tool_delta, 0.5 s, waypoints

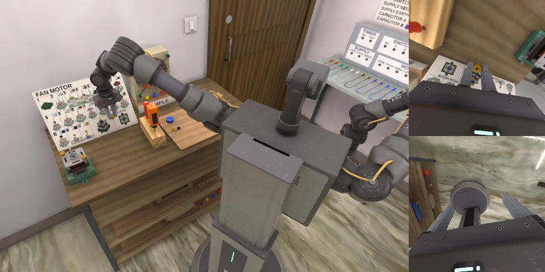R 580 848 727, 0 100 0, 81 0 -58, 110. L -419 765 969, 0 100 0, -71 0 -71, 19. Base. Camera 1762, 2 67 74, 100 -2 0

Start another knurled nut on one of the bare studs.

R500500500 L555689476500499467491 B500500500
